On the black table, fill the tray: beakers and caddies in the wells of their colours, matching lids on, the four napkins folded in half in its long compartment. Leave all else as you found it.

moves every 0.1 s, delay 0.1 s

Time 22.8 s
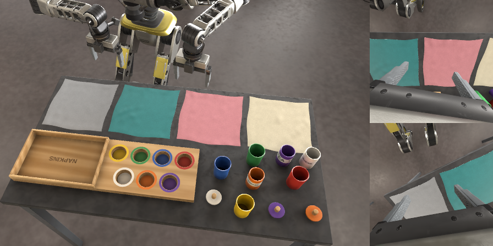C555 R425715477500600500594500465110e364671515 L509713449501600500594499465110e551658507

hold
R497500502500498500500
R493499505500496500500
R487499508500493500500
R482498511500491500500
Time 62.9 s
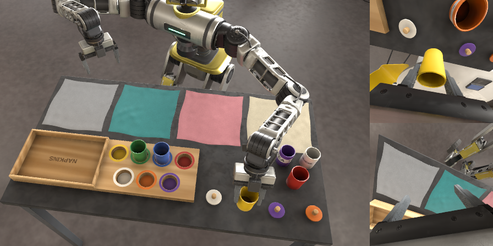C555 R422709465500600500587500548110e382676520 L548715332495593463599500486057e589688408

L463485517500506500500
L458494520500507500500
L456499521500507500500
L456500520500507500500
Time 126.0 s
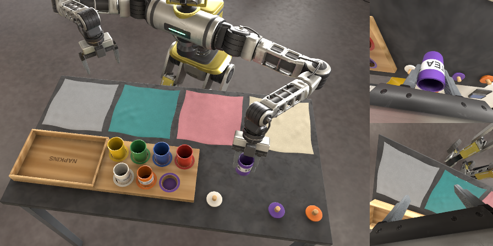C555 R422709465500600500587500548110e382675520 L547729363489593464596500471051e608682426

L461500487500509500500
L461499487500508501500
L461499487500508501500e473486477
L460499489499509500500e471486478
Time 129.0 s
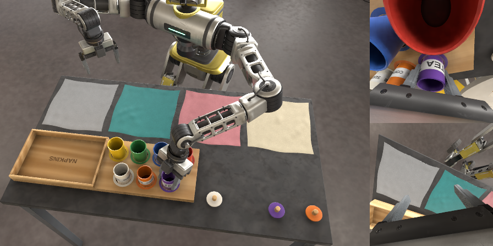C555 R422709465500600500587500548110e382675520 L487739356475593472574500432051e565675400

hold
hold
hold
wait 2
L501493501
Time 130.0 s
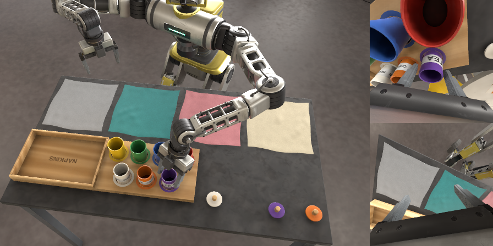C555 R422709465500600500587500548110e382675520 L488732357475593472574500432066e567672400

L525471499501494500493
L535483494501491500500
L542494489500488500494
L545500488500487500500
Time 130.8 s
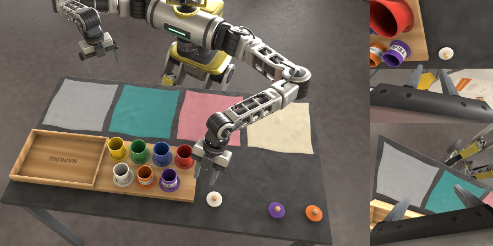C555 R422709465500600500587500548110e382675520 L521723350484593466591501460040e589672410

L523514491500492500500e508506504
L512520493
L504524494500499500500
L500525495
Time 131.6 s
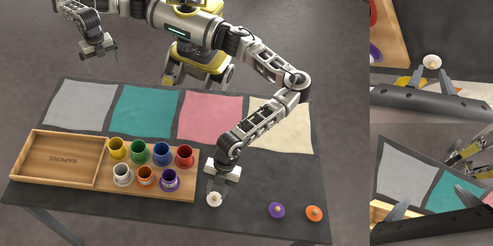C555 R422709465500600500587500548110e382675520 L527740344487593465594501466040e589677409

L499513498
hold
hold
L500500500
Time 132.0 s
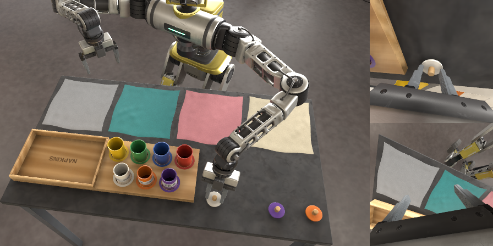C555 R422709465500600500587500548110e382675520 L527745343487593465594501466040e588679408

hold
L500500500500500500487
hold
hold
hold
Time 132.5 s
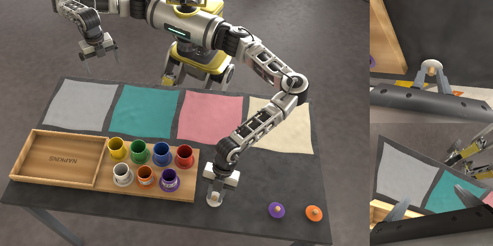C555 R422709465500600500587500548110e382675520 L527745343487593465594501466027e588679408

L500500500500500500487
hold
hold
hold
L500500500500500500492
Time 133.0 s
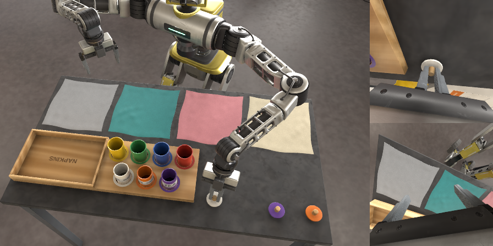C555 R422709465500600500587500548110e382675520 L527745343487593465594501466015e588679408

L500500500500500500492
L500500500500500500493
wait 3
L500493500
L500484500
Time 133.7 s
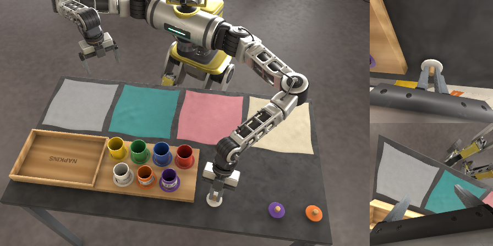C555 R422709465500600500587500548110e382675520 L527745344487593465594501467015e588679408

L500474500e500489501
L499467500
L498459500
L496456501
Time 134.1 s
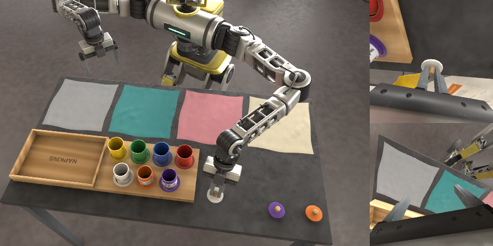C555 R422709465500600500587500548110e382675520 L526732344487593465594501466015e589675409

L484462503500502499500
L470472507500504499500
L460484509500506500500
L455494510500507500500e472489489
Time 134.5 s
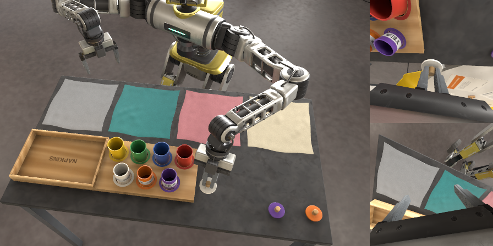C555 R422709465500600500587500548110e382675520 L518717346486593465593500463015e585670407

L453500510500507500500e469490489
L453500511500507500500e469493490
L453501511500507501500e469496491
L453501511500507501500e467496492
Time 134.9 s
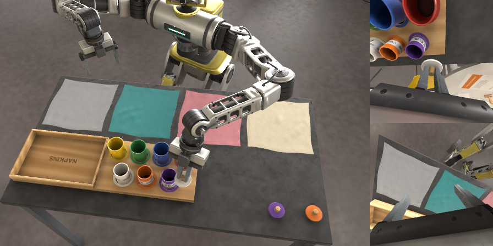C555 R422709465500600500587500548110e382675520 L497717351483593467588500453015e572666403

L453500511500507500500
L453500511500507500500
L453500511500507500500
L454500511500507500500
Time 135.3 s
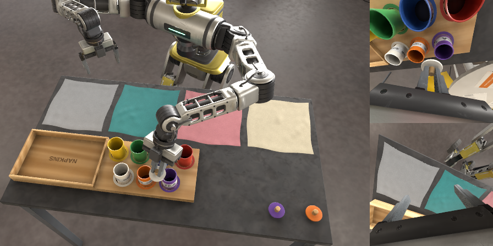C555 R422709465500600500587500548110e382675520 L477717355479593470583500444015e557665400

L454500511499507500500e461498501
L455500511499506500500
L459500509500506501500
L466502508500505501500
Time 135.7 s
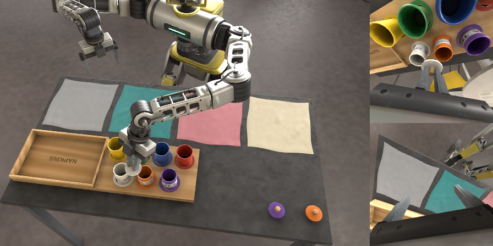C555 R422709465500600500587500548110e382675520 L455717361476593472576500435015e536666401

L476506506500504500500
L484510504
L492512501
L497511500499500501500
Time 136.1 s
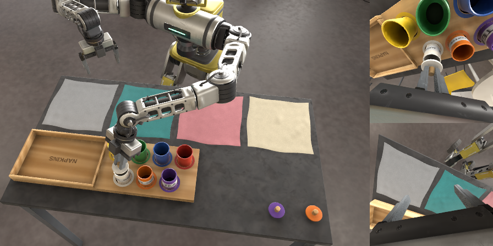C555 R422709465500600500587500548110e382675520 L448721363476593473574500433015e529669402

L500506500
hold
hold
hold
L500502501501501500500
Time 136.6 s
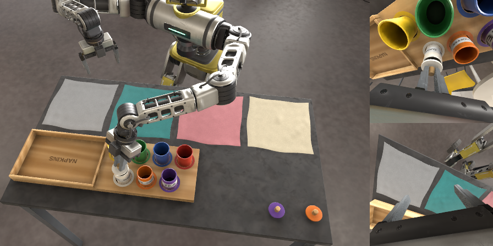C555 R422709465500600500587500548110e382675520 L447723363475593472574500433015e529669402

L500504502
L500505501
L500505500
L500505500
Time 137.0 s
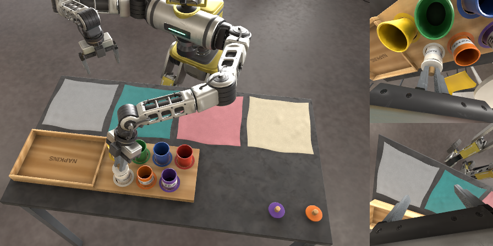C555 R422709465500600500587500548110e382675520 L447724363474593473573501432015e529670402

L501505500
L500506500
L500505500
L500505501500500499500
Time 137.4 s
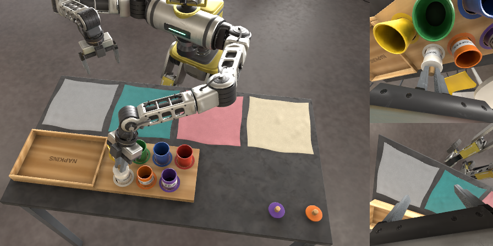C555 R422709465500600500587500548110e382675520 L448726363474593473573500432015e530671402

hold
hold
L500503500e498498501
L500501500e498498501
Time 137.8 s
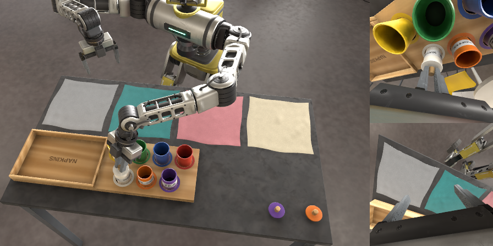C555 R422709465500600500587500548110e382675520 L448726363474593472573500432015e529670402

L500499501e499498501
L500497501e499497501
hold
hold
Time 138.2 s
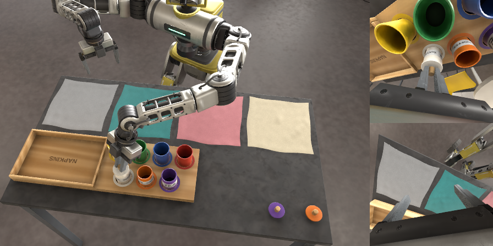C555 R422709465500600500587500548110e382676520 L448725363475593473573500432015e529670402

hold
L500498500
L500496500
L500495500
L500495500
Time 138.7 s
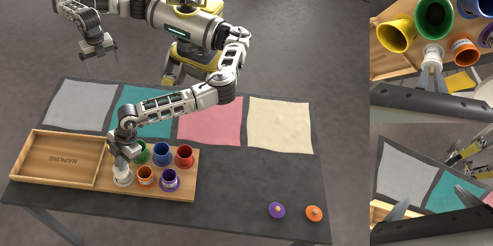C555 R422709465500600500587500548110e382676520 L448724363475593473573500432015e529669402

hold
hold
hold
L500503500
L500505500
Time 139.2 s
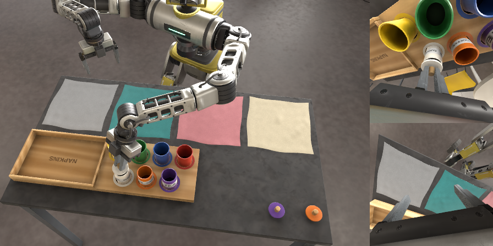C555 R422709465500600500587500548110e382676520 L448723363475593473573500432015e529669402

L500507500
L500507500
L500506500
L500505499
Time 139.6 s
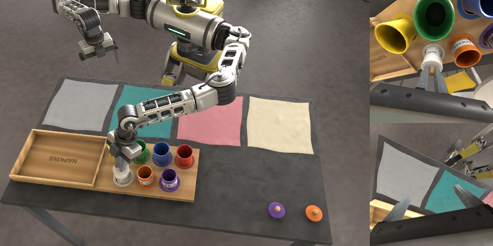C555 R422709465500600500587500548110e382676520 L448726363475593473573500432015e529670402

L500506500
L500508500
L499510500
L499512500
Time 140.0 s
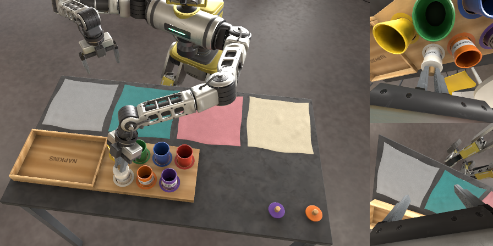C555 R422709465500600500587500548110e382676520 L448726363474593472573500432015e529670402

hold
hold
L500509500
L500506500
L500504500
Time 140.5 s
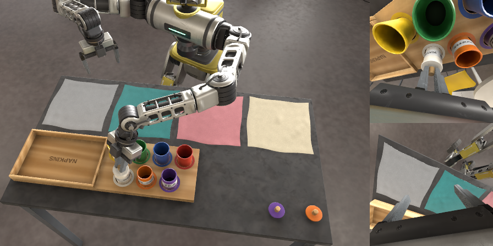C555 R422709465500600500587500548110e382676520 L447726363474592472573500432015e529670402

L500501500
L500498501
L500496501
hold
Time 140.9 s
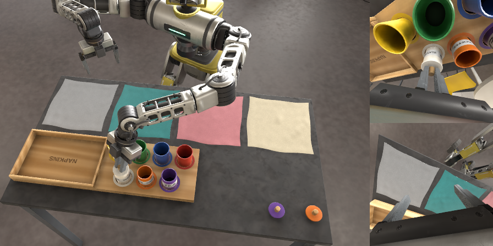C555 R422709465500600500587500548110e382676520 L447725363475593473573500432015e529670402

hold
hold
L500501500
L500503500
L500504500
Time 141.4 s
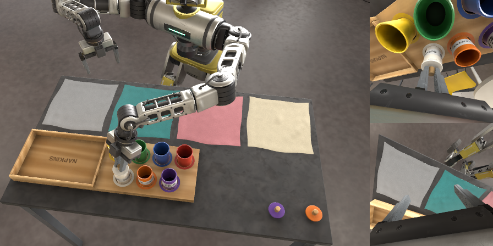C555 R422709465500600500587500548110e382676520 L447725363475593473573500432015e529670402

L500503500
L500502500
hold
hold
L500502501501500500521
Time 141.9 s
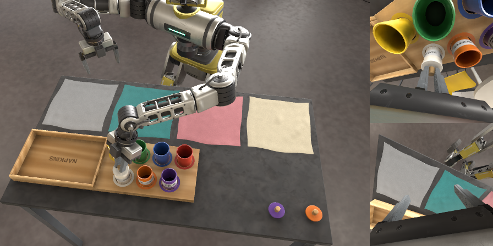C555 R422709465500600500587500548110e382676520 L447726363475593472573500432015e529671402

hold
hold
hold
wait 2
L502494501
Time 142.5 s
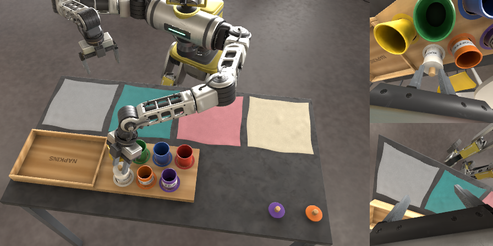C555 R422709465500600500587500548110e382676520 L447726363475593473573500432036e529671402

L505487503
L511479504500499500500
L519477503500498500500e520482500
L530482499500495500500
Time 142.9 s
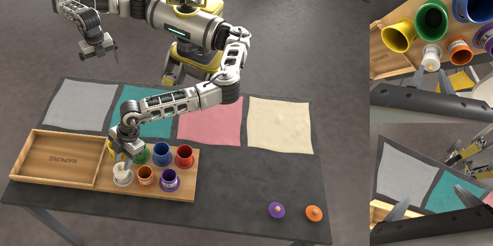C555 R422709465500600500587500548110e382676520 L451720365475593473574500433036e532668402

L540490495500492500500
L545497492500490500500
L547499491500490500500
L547500491500491499500
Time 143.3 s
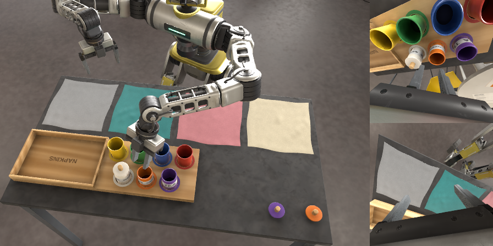C555 R422709465500600500587500548110e382675520 L468716362478593470582500442036e547664401

L546500491500491499500e536498504
L546500491500491500500e535497506
L546500491500491500500e534502506
L546500491500491500500e534505507
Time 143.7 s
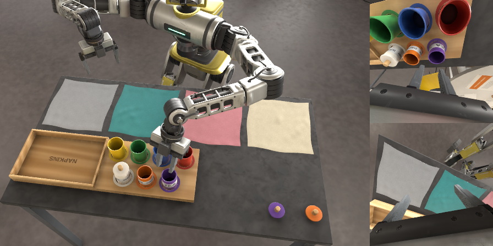C555 R422709465500600500587500548110e382676520 L488716358483593467589500454036e563663402

L546500491500490500503e532504509
L547500491500490499500
L547500491501491499500
L546500492501491500500
